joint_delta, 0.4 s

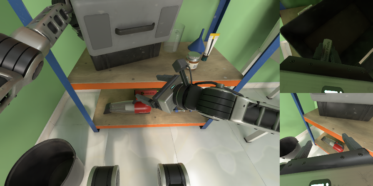R joints 45 51 -63 139 19 -54 -142, 416 -48 86, 70 58 -42, 69 -70 18, 100. L joints 84 9 -39 22 -126 71 -25, 732 189 107, 48 -26 -84, -48 -88 0, 25. Torso joints 24. Camera 120 -3 373, 68 -2 -73, -3 -100 0

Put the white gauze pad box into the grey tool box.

L480506498515502493503498
